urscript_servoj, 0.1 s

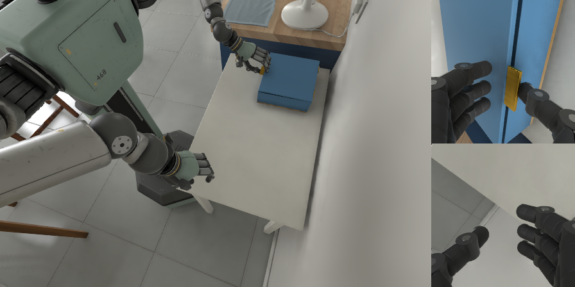R joints 126 43 -124 126 -55 10 116, 476 -150 240, 15 21 -97, 55 79 26, 30, tips 0 -25 145, 23 23 147, 0 23 146, -23 23 147. L joints 82 100 -133 132 15 -41 82, 432 437 96, 75 13 -65, -64 -12 -76, 27, tips 0 24 145, 23 -21 147, 0 -21 147, -23 -21 147. Torso joints 745. Base. Camera 665 -262 829, -29 34 -89, 87 49 -10
servoj([2.2059, 0.7592, -2.1659, 2.1930, -0.9610, 0.1721, 2.0160]) # right
rq_move(194) # right
set_thumb([0.000, -0.025, 0.145]) # right
set_index([0.023, 0.023, 0.147]) # right
set_middle([0.000, 0.023, 0.146]) # right
set_ring([-0.023, 0.023, 0.147]) # right
servoj([1.4229, 1.7431, -2.3260, 2.3124, 0.2578, -0.7134, 1.4265]) # left
rq_move(200) # left
set_thumb([0.000, 0.024, 0.145]) # left
set_index([0.023, -0.021, 0.147]) # left
set_middle([0.000, -0.021, 0.147]) # left
set_ring([-0.023, -0.021, 0.147]) # left
set_torso([0.745])
set_base([0.000, 0.000, 0.0000])

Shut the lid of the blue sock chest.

servoj([2.2049, 0.7596, -2.1664, 2.1942, -0.9604, 0.1699, 2.0163]) # right
rq_move(193) # right
servoj([1.3639, 1.6955, -2.3295, 2.2808, 0.3426, -0.7075, 1.4114]) # left
rq_move(206) # left
set_thumb([0.000, 0.022, 0.145]) # left
set_base([0.000, 0.000, -0.0003])
